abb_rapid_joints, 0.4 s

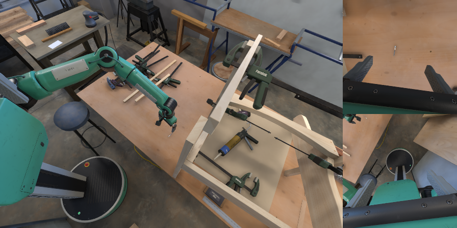R joints 157 18 -107 72 -31 115 -122, 416 -82 866, 0 0 -100, 0 -100 0, 110. L joints 97 26 -126 68 -67 63 -109, 713 228 204, -4 -3 -100, -60 80 0, 110. Torso joints 810. Camera 653 -204 1092, 10 49 -86, 99 -11 5
T_ROB_R: MoveAbsJ [156.7,18.1,-106.5,71.8,-30.7,115.0,-121.8], vmax, fine, tool0;
T_ROB_R: g_MoveTo 110.0;
T_ROB_L: MoveAbsJ [96.7,25.7,-126.3,68.1,-67.2,62.9,-108.9], vmax, fine, tool0;
T_ROB_L: g_MoveTo 110.0;
Set_torso [810.2];

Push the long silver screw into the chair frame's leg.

T_ROB_R: MoveAbsJ [156.8,18.1,-106.5,71.8,-30.6,115.0,-121.8], vmax, fine, tool0;
T_ROB_L: MoveAbsJ [86.4,20.9,-124.9,55.1,-67.8,59.5,-112.1], vmax, fine, tool0;
